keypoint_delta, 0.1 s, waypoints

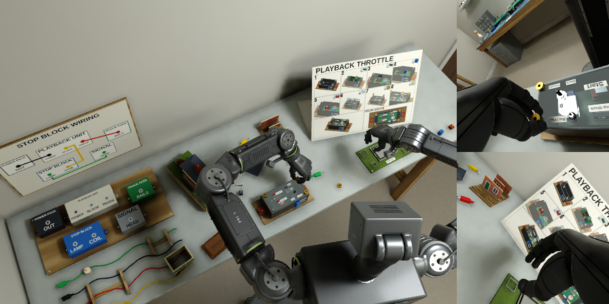R 521 1254 732, 0 100 0, -49 0 87, 24, tips 12 21 104, 20 58 106, 5 58 105, -8 34 56, -18 33 50. L 264 1326 636, 0 100 0, -87 0 49, 8, tips 15 -29 105, 20 -48 105, 5 -50 105, -8 -36 47, -18 -35 43. Base. Camera 2256, 2 87 49, 100 -2 0

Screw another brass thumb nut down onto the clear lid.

R501500499497500505501500497t499500500i500499499m500500500r500500499l500500500 L502498502492500493506500506t500502500i500497500m500497500r499501500l501501501 B500500499
